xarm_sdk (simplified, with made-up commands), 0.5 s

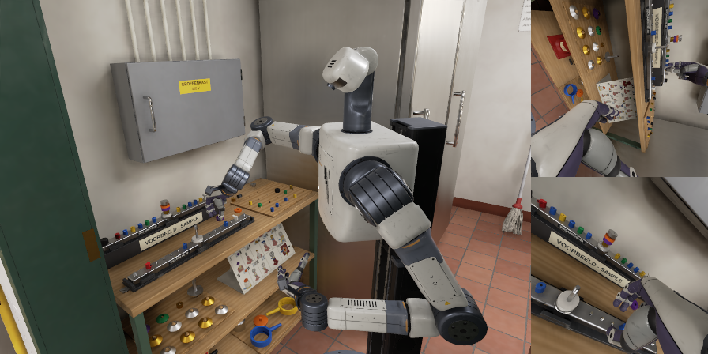R 478 -306 113, 8 -9 -99, 64 -76 12, 32, tips 15 23 124, 24 71 125, 6 71 125, -10 40 66, -21 39 60. L 215 -46 53, -29 -92 26, -64 38 66, 96, tips 15 12 123, 21 -106 124, 4 -106 125, -13 -107 122, -28 -104 102. Base. Camera 330 808 662, -4 -94 -34, -100 6 -4
right.set_servo_cartesian([477.8, -306.1, 112.8, 173.1, -0.3, 40.3])
right.set_gripper_position(286)
right.move_thumb(14.8, 23.3, 124.3)
right.move_index(23.6, 70.5, 125.2)
right.move_middle(5.8, 70.7, 125.2)
right.move_ring(-9.6, 40.1, 65.9)
right.move_little(-21.4, 38.8, 59.6)
left.set_servo_cartesian([215.4, -45.8, 53.0, 68.9, -44.7, -2.1])
left.set_gripper_position(850)
left.move_thumb(15.0, 12.0, 123.1)
left.move_index(21.1, -105.7, 124.2)
left.move_middle(4.0, -106.2, 125.3)
left.move_ring(-12.6, -106.9, 121.5)
left.move_little(-28.1, -104.4, 102.2)
base.move(0.0, 0.0, 0.0)

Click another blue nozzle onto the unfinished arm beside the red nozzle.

right.set_servo_cartesian([420.1, -358.3, 98.6, 173.0, 0.2, 17.8])
right.set_gripper_position(284)
right.move_thumb(14.7, 23.4, 124.3)
right.move_index(23.5, 70.4, 125.2)
right.move_middle(5.8, 70.6, 125.3)
right.move_little(-21.2, 38.8, 59.7)
left.set_servo_cartesian([215.4, -45.7, 53.2, 69.0, -44.7, -2.1])
